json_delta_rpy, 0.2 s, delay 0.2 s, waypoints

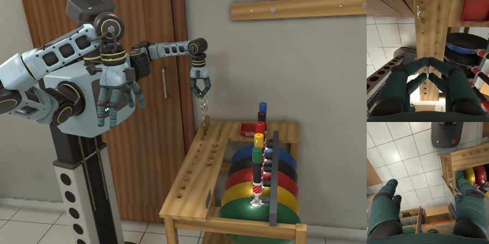R 369 -271 494, 0 0 -100, 0 100 0, 112, tips 19 -66 131, 19 66 131, -19 66 131, -19 -66 131. L 235 469 272, 0 1 -100, 97 24 0, 0, tips 19 6 130, 19 -5 129, -19 -8 130, -19 8 130. Base. Camera 947 -973 847, -45 80 -40, 88 46 -8

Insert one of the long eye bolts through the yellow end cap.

{"right": {"position": {"x": 0.4, "y": -1.0, "z": -0.2}, "rotation": {"roll": 0.1, "pitch": 0.0, "yaw": 0.0}, "thumb": {"thumb_x": 0.0, "thumb_y": 0.1, "thumb_z": 0.0}, "index": {"index_x": 0.0, "index_y": -0.1, "index_z": 0.0}, "middle": {"middle_x": 0.0, "middle_y": -0.1, "middle_z": 0.0}, "ring": {"ring_x": 0.0, "ring_y": 0.1, "ring_z": 0.0}}, "left": {"position": {"x": 81.9, "y": -115.9, "z": 25.9}, "rotation": {"roll": -0.4, "pitch": 0.0, "yaw": 0.3}, "thumb": {"thumb_x": -0.1, "thumb_y": 0.2, "thumb_z": -0.1}, "index": {"index_x": 0.0, "index_y": 1.6, "index_z": -1.0}, "middle": {"middle_x": 0.0, "middle_y": 3.0, "middle_z": -1.1}, "ring": {"ring_x": 0.0, "ring_y": -3.3, "ring_z": -1.5}}, "base": {"forward": 0.0, "left": 0.1, "turn_left": 0.0}}
